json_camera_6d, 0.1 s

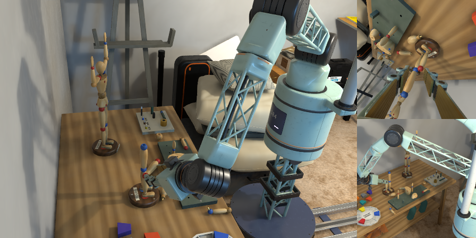R -77 189 1104, -44 12 89, -73 53 -43, 45. Camera 889, 7 -86 -50
{"arm": {"position": [-0.077, 0.189, 1.104], "rotation": [0.521, 0.841, 0.148, -0.729, 0.528, -0.435], "gripper": 0.045}}

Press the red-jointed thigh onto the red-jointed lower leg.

{"arm": {"position": [-0.070, 0.177, 1.112], "rotation": [0.644, 0.747, 0.164, -0.623, 0.637, -0.454], "gripper": 0.045}}
